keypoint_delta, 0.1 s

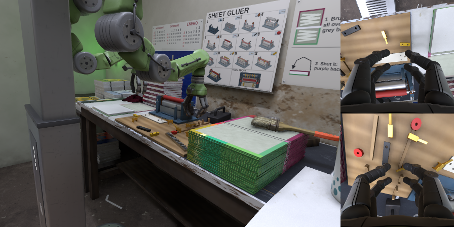R 131 241 967, 0 100 0, -87 0 50, 27, tips 18 -21 147, 18 21 147, -18 21 146, -18 -22 146. L -165 169 1126, 0 100 0, -51 0 86, 32, tips 18 24 147, 18 -24 147, -18 -24 147, -18 24 146. Base. Camera 1185, 1 25 97, 100 -5 0

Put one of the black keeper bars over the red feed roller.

R515531464498499489502499510t500501500i500500500m500500500r500500500 L500500500502500496498500504t500500500i500500500m500500500r500501500 B500500500
